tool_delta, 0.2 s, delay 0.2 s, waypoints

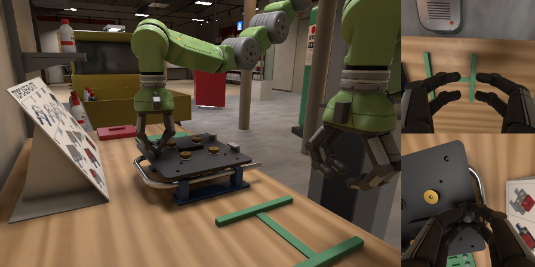R -112 208 601, 0 100 0, -96 0 -27, 0, tips 19 -5 147, 18 6 146, -18 6 146, -18 -5 146. L 239 190 376, 0 100 0, 47 0 -88, 24, tips 18 20 131, 18 -20 131, -18 -20 131, -18 20 130. Base. Camera 302, 0 28 96, 100 0 0

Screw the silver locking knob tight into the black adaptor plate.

R500500500500500459512t500492500i500508500m500508500r500490501 L500500500500500500501t500501499i500500500m500499500r500501500 B500500500
